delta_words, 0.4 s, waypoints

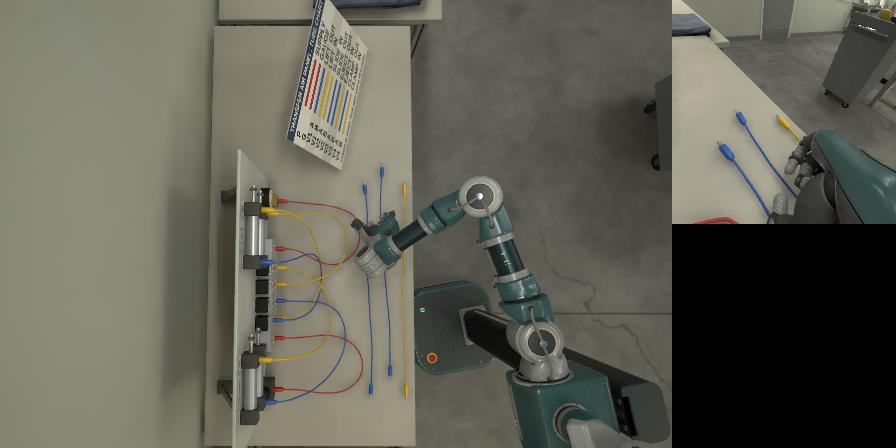R 117 1270 107, -27 91 30, 85 8 53, 12, tips 17 28 106, 17 66 108, 6 43 74, -10 40 66, -22 39 59. Camera 1320, 0 100 7, 100 0 0

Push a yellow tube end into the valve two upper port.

R right 79 down 5 away 96 cw 22 tipleft 1 close 1t500500500i500500500m500500500r500500500l500500500
